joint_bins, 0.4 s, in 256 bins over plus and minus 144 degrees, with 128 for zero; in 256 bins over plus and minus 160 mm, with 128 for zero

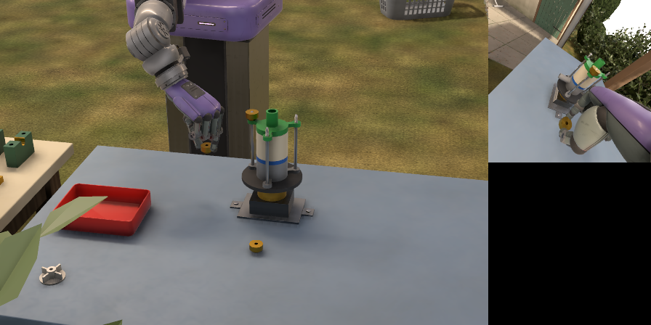R joints -17 80 34 36 -65 -72, 542 264 914, 0 1 -100, 21 98 1, 2, tips 14 31 122, 15 64 122, 7 32 70, -8 29 64, -17 31 56. Torso joints 702. Base. Camera 1735 777 1561, -83 -30 -47, -33 94 -2

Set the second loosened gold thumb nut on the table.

128 121 137 130 134 125 0 128 128 128 128 128 128 128 128 128 128 128 128 128 128 128 128 128 128 128
